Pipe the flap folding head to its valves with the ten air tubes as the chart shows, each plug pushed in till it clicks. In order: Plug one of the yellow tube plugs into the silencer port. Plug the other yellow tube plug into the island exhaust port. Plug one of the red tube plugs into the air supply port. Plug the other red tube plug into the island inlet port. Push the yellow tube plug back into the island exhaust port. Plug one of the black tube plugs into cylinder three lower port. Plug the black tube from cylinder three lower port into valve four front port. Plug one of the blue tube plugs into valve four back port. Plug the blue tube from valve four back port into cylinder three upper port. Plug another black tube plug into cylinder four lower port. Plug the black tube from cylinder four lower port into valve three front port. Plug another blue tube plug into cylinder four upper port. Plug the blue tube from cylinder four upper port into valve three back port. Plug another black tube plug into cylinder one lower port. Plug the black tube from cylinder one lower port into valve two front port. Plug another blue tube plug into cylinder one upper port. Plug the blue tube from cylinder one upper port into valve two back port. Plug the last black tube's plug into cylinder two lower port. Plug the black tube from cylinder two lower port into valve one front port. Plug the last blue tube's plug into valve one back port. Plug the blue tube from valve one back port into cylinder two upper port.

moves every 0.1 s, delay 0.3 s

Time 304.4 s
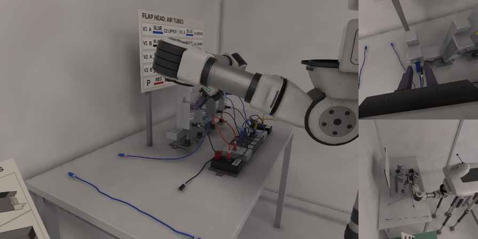C516 R520559499444576534553501585028e498507407

R466482493501496502500
R450489497501496502500
R448493498501497502500
R449495498501497502500
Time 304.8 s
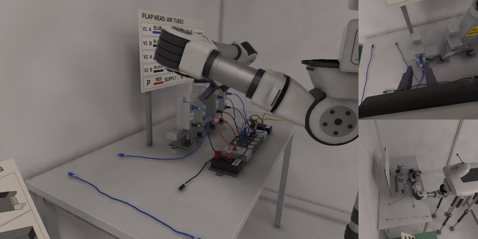C516 R521547493441574533549500587028e498500401

R448497499501496503500
R448501499501496503500
R449504498501496502500
R451511498501496502500
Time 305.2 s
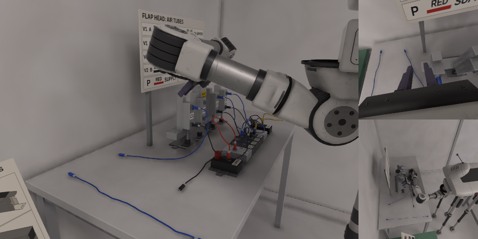C516 R499544492438572531545500589028e495502392

R454519498501496503500
R460528499502497503500
R465535499502496503500
R471541499501496502500
